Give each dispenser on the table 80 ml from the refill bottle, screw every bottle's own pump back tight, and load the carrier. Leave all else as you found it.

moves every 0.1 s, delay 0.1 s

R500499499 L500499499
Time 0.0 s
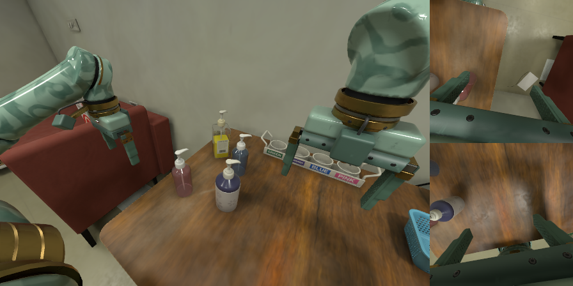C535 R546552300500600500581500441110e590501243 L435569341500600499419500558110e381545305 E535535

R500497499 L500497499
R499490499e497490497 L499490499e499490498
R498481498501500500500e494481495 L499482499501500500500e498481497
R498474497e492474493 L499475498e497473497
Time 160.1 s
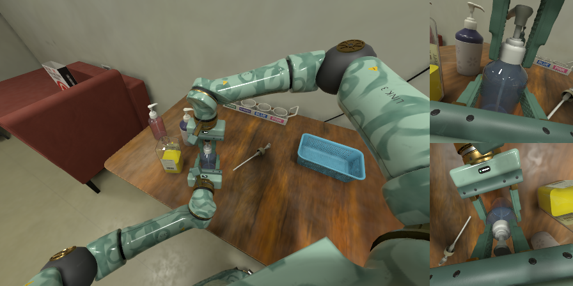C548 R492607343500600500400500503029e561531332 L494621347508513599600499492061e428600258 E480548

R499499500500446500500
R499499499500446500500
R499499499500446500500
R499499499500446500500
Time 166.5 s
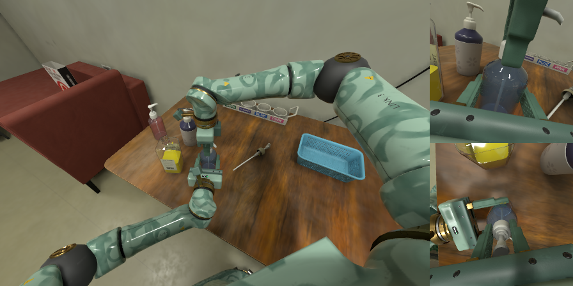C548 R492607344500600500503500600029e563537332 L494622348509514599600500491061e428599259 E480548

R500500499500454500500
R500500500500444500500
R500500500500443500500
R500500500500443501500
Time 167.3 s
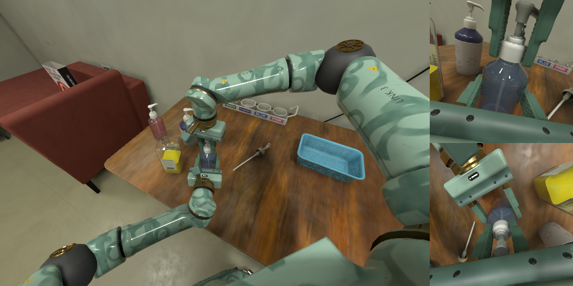C548 R493607344501600500401501514029e561531332 L494622348509514599600499492061e428599259 E480548

R499500500499443501500
R499500500499443501500
R498500499498443501500
R498500499498442501500
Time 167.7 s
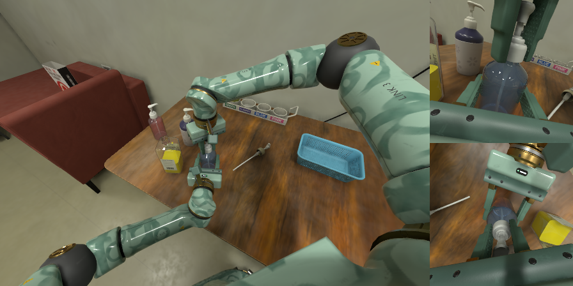C548 R493606344501600501416501445029e560528332 L494622348509514599600499492061e428599259 E480548

R498500499498443501500
R498500498498442501500e496492499
R498500498498443500500
R498500498498443500500
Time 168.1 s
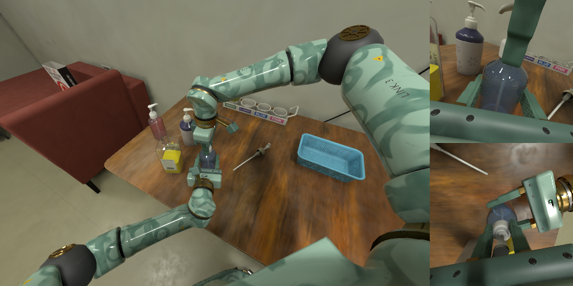C548 R493606344500600502495502400029e559524331 L494622348508514599600498492061e427599259 E480548

R499500498498443500500
R499500497498443500500
R499500497498443499500
R499500497498443499500
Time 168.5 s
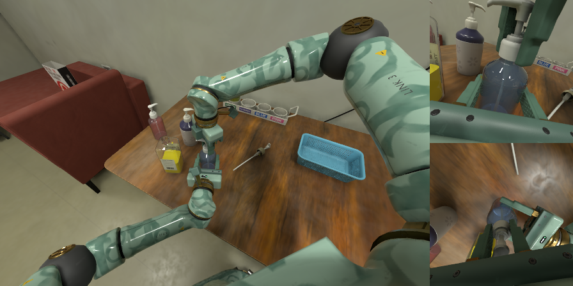C548 R493606344499600502562502421029e559523331 L494622347508513599600498492061e428599259 E480548

R499500497498443499500
R500500497499443499500
R499500498499443500500
R499500498499443500500
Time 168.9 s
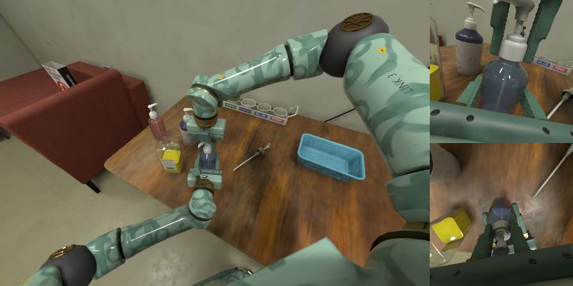C548 R493606344500600501600500503029e558522330 L494622347509513599600500491061e428599259 E480548

R500500498499447500500
R500500498500466500500
R500500498500487500500
hold
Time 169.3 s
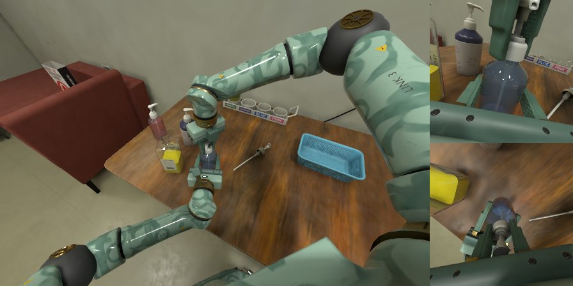C548 R492606344500600501580500560029e557521330 L494622347509513599600500491061e428599259 E480548

hold
hold
R500497499
R500493499
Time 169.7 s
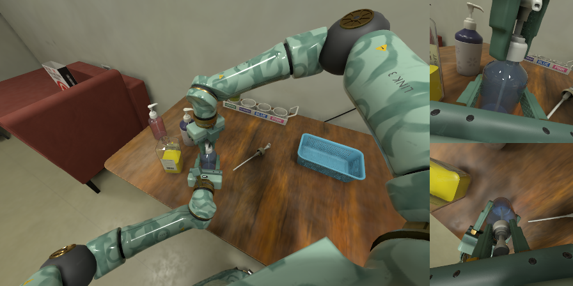C548 R492606344500600501580500560029e557521330 L494622347509513599600500491061e428599259 E480548

R500484499499501500500
R500476499 L500500501499500500540
R500467499499500500500 L500500500500500500540
R500461500 L500499499500500500540
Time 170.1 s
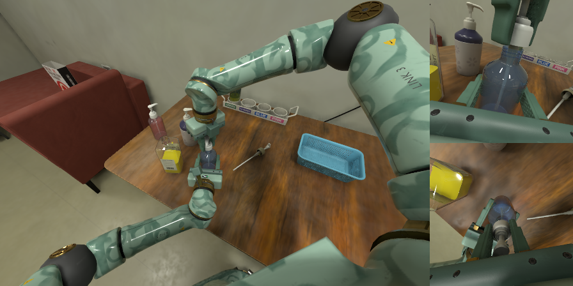C548 R492598344500600500580500560029e559516329 L494622348509514599600500491079e428599259 E480548

R500458500 L500499496
R500457500 L499498492
R500459500 L499497481
R500462501 L497495471
